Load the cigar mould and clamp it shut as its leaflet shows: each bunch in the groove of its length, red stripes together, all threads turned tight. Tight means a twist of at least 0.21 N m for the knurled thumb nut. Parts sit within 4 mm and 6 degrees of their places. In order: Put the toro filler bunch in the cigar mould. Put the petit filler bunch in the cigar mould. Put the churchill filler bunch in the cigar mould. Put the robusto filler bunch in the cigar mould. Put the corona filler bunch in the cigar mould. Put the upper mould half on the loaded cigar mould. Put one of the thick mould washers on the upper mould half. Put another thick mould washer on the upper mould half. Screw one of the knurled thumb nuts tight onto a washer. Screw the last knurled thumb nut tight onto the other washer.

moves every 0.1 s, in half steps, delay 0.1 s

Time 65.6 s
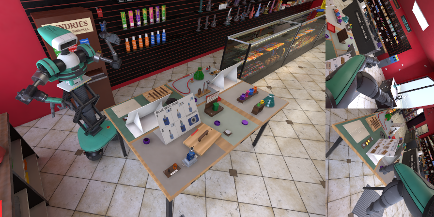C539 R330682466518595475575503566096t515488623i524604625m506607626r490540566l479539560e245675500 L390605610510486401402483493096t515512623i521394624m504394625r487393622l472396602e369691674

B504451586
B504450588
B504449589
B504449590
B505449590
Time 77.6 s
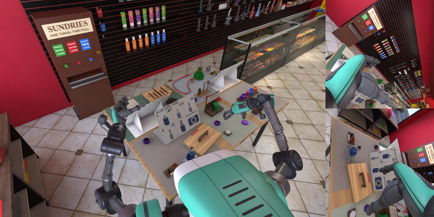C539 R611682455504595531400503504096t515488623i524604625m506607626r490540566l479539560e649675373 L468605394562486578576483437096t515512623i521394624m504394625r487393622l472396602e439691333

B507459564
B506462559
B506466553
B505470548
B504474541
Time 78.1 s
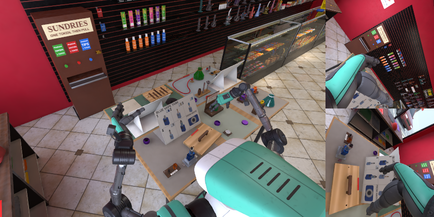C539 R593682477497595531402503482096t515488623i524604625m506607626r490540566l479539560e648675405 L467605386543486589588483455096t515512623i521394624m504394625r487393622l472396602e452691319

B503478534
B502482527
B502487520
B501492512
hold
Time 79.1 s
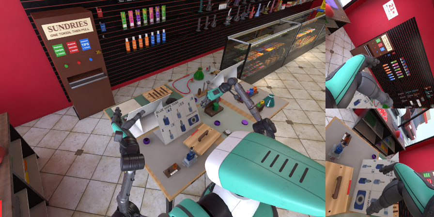C539 R581682487494595530405503470096t515488623i524604625m506607626r490540566l479539560e645675422 L467605381531486594593483467096t515512623i521394624m504394625r487393622l472396602e461691313

R500504500498504500500t500505501i500495500m500494499
R498508500498510500500t500511501i500489500m500489499
R498516500496518500500t500513501i500490500m500489500
R498524500492526499500t500513500m500488500
R498532500488536499500t499512500i500493499m500487500
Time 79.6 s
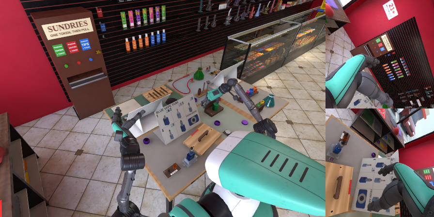C539 R581684487496596529403503476082t516498624i523593626m506597625r490540566l479539560e646675421 L467605381531486594593483466096t515512623i521394624m504394625r487393622l472396602e461691313

R498540502488544499500t499513500i500489500m500488500
R498544502486550501500t500514500i500488500m500488500
R498546502486552503500t500512500i500488500m500488500
R500546502486552505500t500510500i500488500m500488500
R500548502486552505500t500508500i500489500m500490500
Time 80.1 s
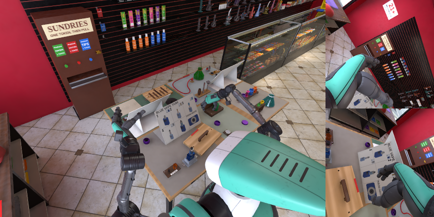C539 R581694487504598517401502515047t515517624i524580625m506579625r490540566l479539560e651676418 L467605381531486594593483466096t515512623i521394624m504394625r487393622l472396602e461691313

R500548502487552507500t500501500i500499500m500499500r500500499l500500499
R498550502487552507500i500498500m500499500r500500501l501500500
R500554502489546507500t500499500
R500562502491540507500t500503500i500496500m500497500r500500499l500500499
R502576500494530506500t500502500m500498500r499500500l499500500
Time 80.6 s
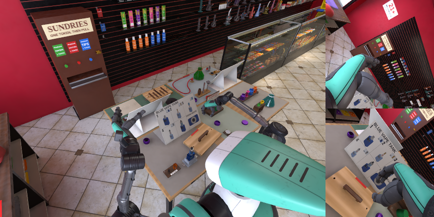C539 R581707487503600503417501556035t515521624i524571626m506571625r490540566l479539559e656676414 L467605381531486594593483466096t515512623i521394624m504394625r487393622l472396602e461691313

R500588500496520504500t500502500m500499500l499500500
R500598500498512502500t500503500i500498500m500499500r500500499l500500499
R500606500500506502500t500502500r501500500l501500500e498522494
R500608498i501500500
R500602500i500501500r500500501
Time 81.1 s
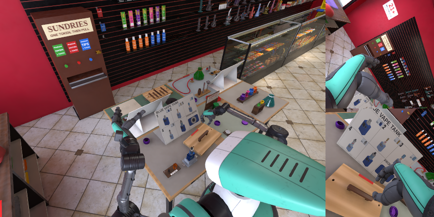C539 R580731487500600499428501570028t515525624i524567626m506569625r490540565l478539559e658680412 L467605381531486594593483466096t515512623i521394624m504394625r487393622l472396602e461691313

R500590498l500500501
R500572500
R500550498
R500530498
R500512500
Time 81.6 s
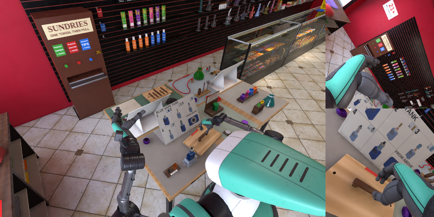C539 R580752487500600499428501570028t515525624i524568626m506569625r490540566l479539560e655688411 L467605381531486594593483466096t515512623i521394624m504394625r487393622l472396602e461691313

hold
hold
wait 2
R500506500
R502514500
R502524500
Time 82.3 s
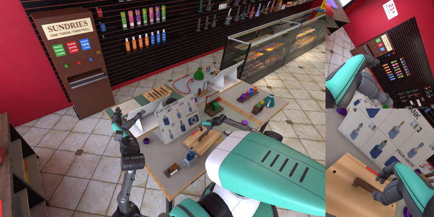C539 R580753487500600500428500570028t515525624i524568626m506569625r490540566l479539560e654689410 L467605381531486594593483466096t515512623i521394624m504394625r487393622l472396602e461691313

R502534502
R500540502
R502538502
R500528500
R500516500t500503500i500497500m500497500
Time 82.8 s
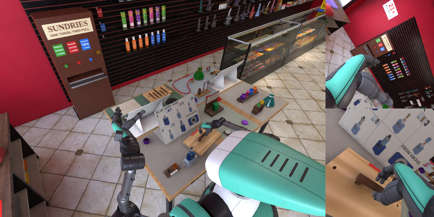C539 R581762488500600499428500570028t515525624i524568626m506569625r490540566l479539560e652693410 L467605381531486594593483466096t515512623i521394624m504394625r487393622l472396602e461691313

R500508500t500505500i500494500m500495500
Rt500505500
Rt500505500i500494500m500495500
R500500500t500499500i500494500m500495500
Rt500499500i500494500m500495500
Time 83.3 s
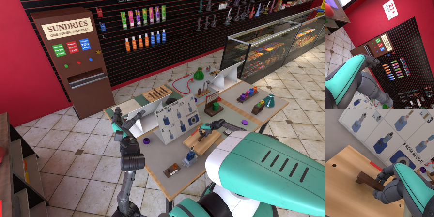C539 R581765488500600500428500570019t515529625i524563626m506563625r490540566l479539560e651695410 L467605381531486594593483466096t515512623i521394624m504394625r487393622l472396602e461691313

Rt500503499i500498499m500500499
Rt501513497i499496498m500498498r500501499l500500499
Rt502521494i498492497m500494497r500500497l501500497
Rt502524492i498489496m500491496
Ri498488496r500500497
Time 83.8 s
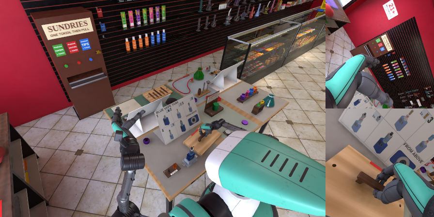C539 R581765488500600500428500570016t515530624i524561626m506561625r490540566l478539559e651695410 L467605381531486594593483466096t515512623i521394624m504394625r487393622l472396602e461691313

Rm499490496r500500497l501501497
Rr500500497
Rr500500497
Rr500500497l500500498
R500496500
R500492500m500491496r500501497l500500498
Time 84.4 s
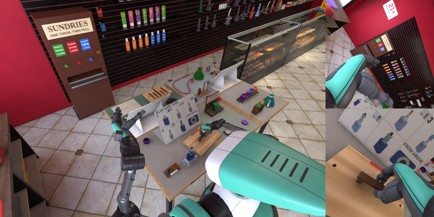C539 R581765488500600500428500570015t515531624i524561626m506561625r490540560l479540554e651695410 L467605381531486594593483466096t515512623i521394624m504394625r487393622l472396602e461691313

R500482500
R500468500
R500446502r499501499l500501499
R500428500
R500406500
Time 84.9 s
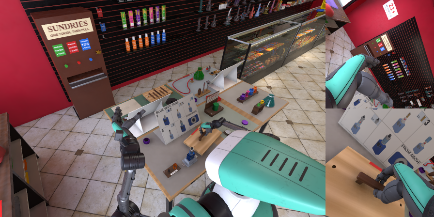C539 R581760488500600499428501570015t515531624i524561626m507561625r490541557l479540552e653692410 L467605381531486594593483466096t515512623i521394624m504394625r487393622l472396602e461691313

R500396498r500502499l500501499
R500388500
R500386500
R498382500
R498380500
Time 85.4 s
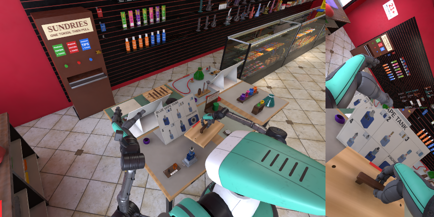C539 R581735488500600500428500570015t515531624i524561626m507561625r490543556l478542551e658681411 L467605381531486594593483466096t515512623i521394624m504394625r487393622l472396602e461691313

R500382500
R500382500
R500384498
R498386498500498500500
R497398492500490500500
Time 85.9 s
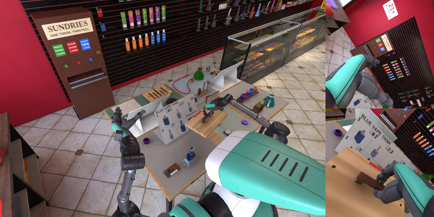C539 R581707488500600500428500570015t515531624i524561626m507561625r490543556l478542551e658674414 L467605381531486594593483466096t515512623i521394624m504394625r487393622l472396602e461691313

R495412488500482500500
R491430481500472500500
R488446475498462500500
R484464469498454500500
R481474463500446500500
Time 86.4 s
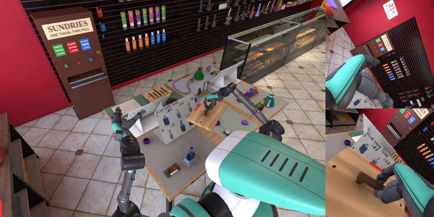C539 R579687485500600500416500555015t515531624i524561626m507561625r490543556l478542551e652674418 L467605381531486594593483467096t515512623i521394624m504394625r487393622l472396602e461691313

R481480461500442502500
R481482461500442502500
R483482463500444500500
R482484465500446500500
R484484469500454500500
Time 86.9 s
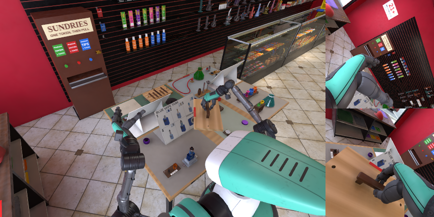C539 R575683476500600500400500508015t515531624i524561626m507561625r490543556l478542551e645677422 L467605381531486594593483467096t515512623i521394624m504394625r487393622l472396602e461691313

R488486475498464500500
R491488481498474500500
R495492488500484500500
Rt504522493
R500494496500498500500
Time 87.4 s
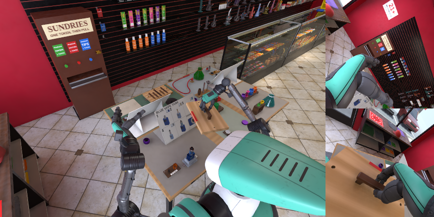C539 R571681470500600500402500479015t515531624i524561626m507561625r490543556l478542551e638677425 L467605381531486594593483467096t515512623i521394624m504394625r487393622l472396602e461691313

hold
hold
hold
hold
hold
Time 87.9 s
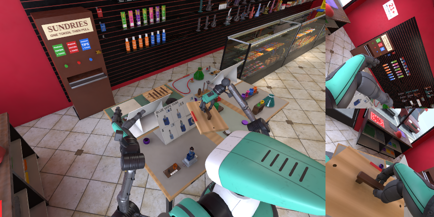C539 R571681470500600500403500478015t516531625i524561626m507561625r490543556l478542551e638677425 L467605381531486594593483466096t515512623i521394624m504394625r487393622l472396602e461691313

R500492496
hold
hold
hold
B500501499
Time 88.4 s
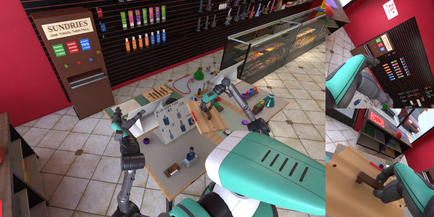C539 R571681470500600500403500478015t516531625i524561626m507561625r490543556l478542551e638677425 L467605381531486594593483466096t515512623i521394624m504394625r487393622l472396602e461691313

B499503494
B498508487
B498512480
B497516473
B496520466
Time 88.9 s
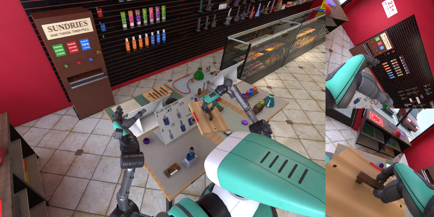C539 R575681468500600500402500481015t516531625i524561626m507561625r490543556l478542551e640677420 L468605383534486593591483463096t515512623i521394624m504394625r487393622l472396602e459691315

B495525459
Rt502521492 B495529452
B495532446
B495535440
B494538435
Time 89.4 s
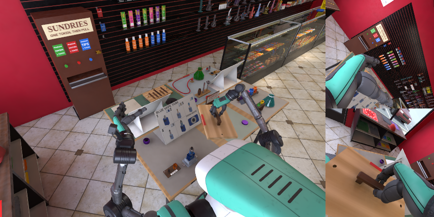C539 R588681456500600500400500496015t516531625i524561626m507561625r490543556l478542551e645677399 L469605388548486587585483450096t515512623i521394624m504394625r487393622l472396602e450691322

B493542430
B493544426
B493547422
B493549419
B493551416
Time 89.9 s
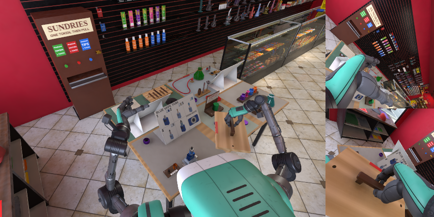C539 R604681435500600500402500518015t515531624i524561626m507561625r490543556l478542551e647677363 L473605395566486574572483432096t515512623i521394624m504394625r487393622l472396602e439691338

B493551413
B493553411
B493553411
B493554410
B493553410
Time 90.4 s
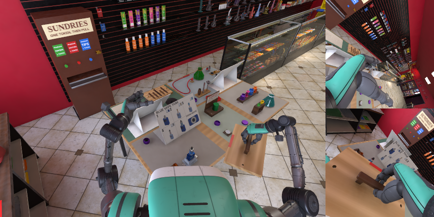C539 R618681399500600500413500550015t516531624i524561626m507561625r490543556l478542551e636677320 L481605405587486547545483412096t515512623i521394624m504394625r487393622l472396602e430691360

B493554411
B493552413
B493551414
B493550416
B493548419
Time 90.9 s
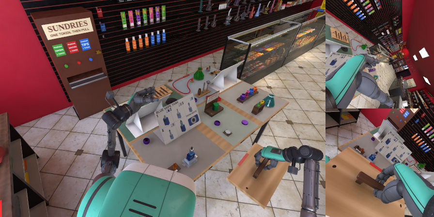C539 R619681363500600500433500574015t516531624i524561626m507561625r490543556l478542551e613677282 L491605411597486518516483403096t515512623i521394624m504394625r487393622l472396602e429691383

B493546423
B493543427
R500496500 B494541432
B494537437
B494535443
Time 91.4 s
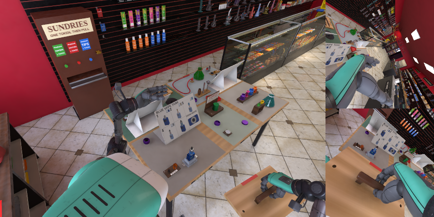C539 R613681335500600500454500589015t516531624i524561626m507561625r490543556l478542551e584677257 L500605413599486494491483402096t515512623i521394624m504394625r487393622l472396602e434691403

B495531448
B496527454
B496523461
B496519468
B497515474
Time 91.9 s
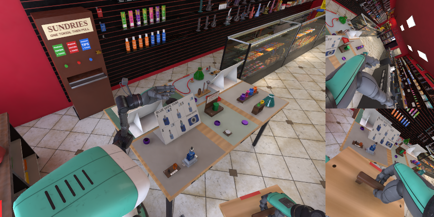C539 R603681316500600500471500596015t516531624i524561626m507561625r490543556l478542551e561677245 L507605413596486475473483405096t515512623i521394624m504394625r487393622l472396602e440691416

B498511481
B498507489
hold
B500502500
B501505501
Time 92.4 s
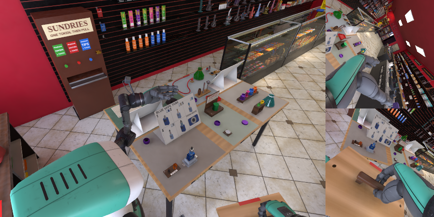C539 R599681309500600500478500598015t516531624i524561626m507561625r490543556l478542551e553677241 L510605413594486468466483407096t515512623i521394624m504394625r487393622l472396602e442691419

B500510500
B500514500
B500517500
B500521501
B500525501
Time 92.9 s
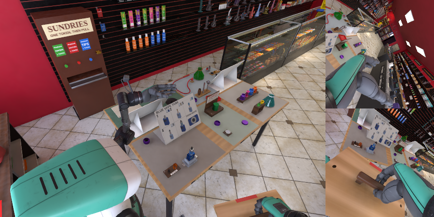C539 R596681313500600500478500598015t516531624i524561626m507561625r490543556l478542551e550677246 L507605417594486469466483407096t515512623i521394624m504394625r487393622l472396602e439691424

B500528500
B500531500
B500535500
B500539501
B500542500
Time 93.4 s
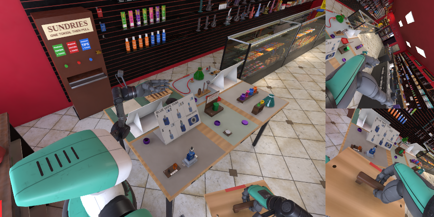C539 R587681324500600500478500597015t516531624i524561626m507561625r490543556l478542551e541677258 L498605428594486469467483407096t515512623i521394624m504394625r487393622l472396602e430691435

B500545500
B500548500
B500551501
B500553501
B500556501
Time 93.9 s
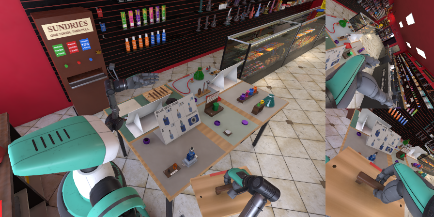C539 R572681343500600500478500597015t516531624i524561626m507561625r490543556l478542551e527677277 L484605447594486469467483407096t515512623i521394624m504394625r487393622l472396602e415691454

B500558500
B500560500
B500562500
B500564501
B500566501
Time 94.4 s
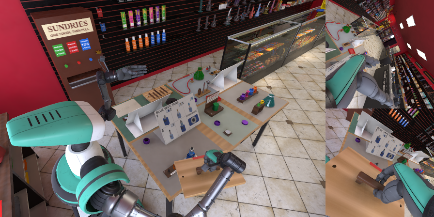C539 R554681367500600500477500597015t516531624i524561626m507561625r490543556l478542551e509677300 L465605471594486469467483407096t515512623i521394624m504394625r487393622l472396602e397691478

B500567501
B500569500
B500569500
B500570500
B500571501
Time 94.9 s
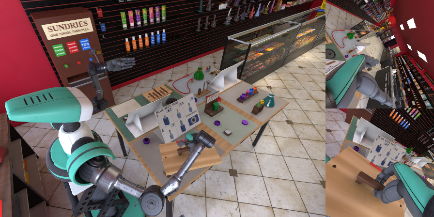C539 R532681395500600500477500597015t516531624i524561626m507561625r490543556l478542551e487677328 L443605499594486469467483407096t515512623i521394624m504394625r487393622l472396602e375691505

Rt501521492m499491496 B500572501
B500571501
B500571500
B500571500
B500571501
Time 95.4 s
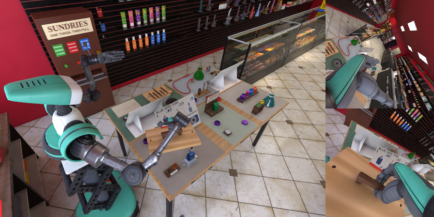C539 R510681424500600500477500597015t515531624i524561626m506561625r490543556l478542551e465677357 L420605528594486469467483407096t515512623i521394624m504394625r487393622l472396602e352691533

B500570501
B500569501
B500568500
B500567501
B500566500
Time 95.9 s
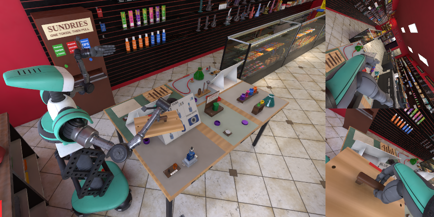C539 R488681453500600500477500597015t515531624i524561626m506561625r490543556l478542551e443677385 L398605556594486470467483407096t515512623i521394624m504394625r487393622l472396602e330691561

B500564501
B500562500
B500559501
B500557500
B500555501
